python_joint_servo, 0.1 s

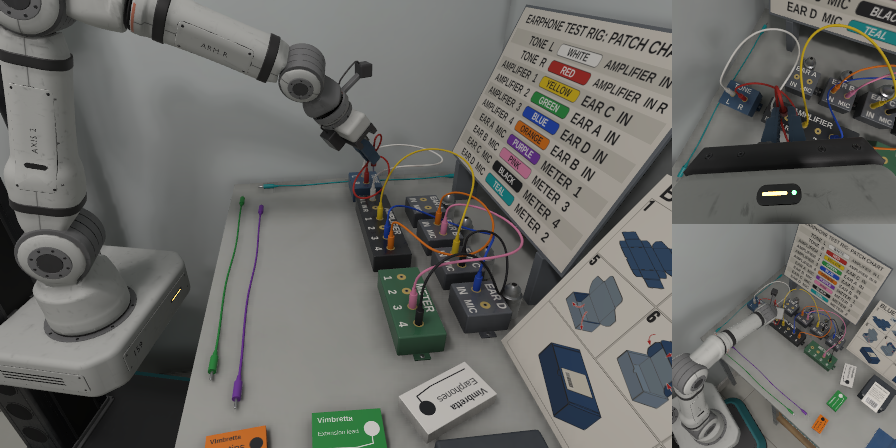R joints -19 8 107 28 32 -44, 586 236 959, 47 42 -78, 68 -73 1, 10. Torso joints 293. Camera 640 -533 1281, -14 84 -53, 99 15 -1
arm.servo_j([-0.326, 0.137, 1.867, 0.497, 0.551, -0.773])
arm.gripper.move(0.010)
torso.move(0.293)

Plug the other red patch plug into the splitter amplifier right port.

arm.servo_j([-0.358, 0.079, 1.929, 0.336, 0.490, -0.510])
arm.gripper.move(0.000)
